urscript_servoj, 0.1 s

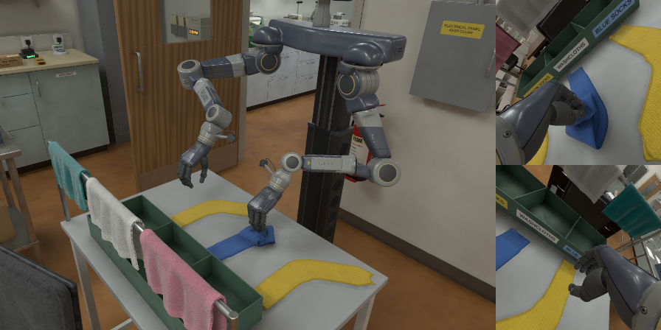R joints 31 77 -107 97 -144 65 -98, 518 -81 154, 0 0 -100, 100 2 0, 33, tips 15 23 124, 21 70 125, 4 71 125, -13 71 122, -28 73 109. L joints 81 27 -121 105 -4 -61 46, 422 129 51, 3 0 -100, -100 6 -3, 0, tips 16 -44 124, 22 -53 126, 3 -52 126, -13 -53 122, -29 -54 110. Torso joints 677. Base. Camera 1133 829 794, -61 -65 -46, -74 67 4
servoj([0.5473, 1.3359, -1.8734, 1.6946, -2.5195, 1.1409, -1.7025]) # right
rq_move(168) # right
set_thumb([0.015, 0.023, 0.124]) # right
set_index([0.021, 0.070, 0.125]) # right
set_middle([0.004, 0.071, 0.125]) # right
set_ring([-0.013, 0.071, 0.122]) # right
set_little([-0.028, 0.073, 0.109]) # right
servoj([1.4200, 0.4799, -2.1079, 1.8330, -0.0684, -1.0660, 0.8089]) # left
rq_move(255) # left
set_thumb([0.016, -0.044, 0.124]) # left
set_index([0.022, -0.053, 0.126]) # left
set_middle([0.003, -0.052, 0.126]) # left
set_ring([-0.013, -0.053, 0.122]) # left
set_little([-0.029, -0.054, 0.110]) # left
set_torso([0.677])
set_base([0.000, 0.000, 0.0000])

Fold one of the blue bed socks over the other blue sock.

set_index([0.021, 0.071, 0.125]) # right
set_little([-0.027, 0.073, 0.109]) # right
servoj([1.4329, 0.4827, -2.1303, 1.8324, -0.0986, -1.0418, 0.8325]) # left
rq_move(180) # left
set_thumb([0.015, -0.023, 0.124]) # left
set_index([0.021, -0.069, 0.125]) # left
set_middle([0.004, -0.071, 0.126]) # left
set_ring([-0.013, -0.070, 0.122]) # left
set_little([-0.028, -0.071, 0.110]) # left
set_base([0.000, 0.000, -0.0001])
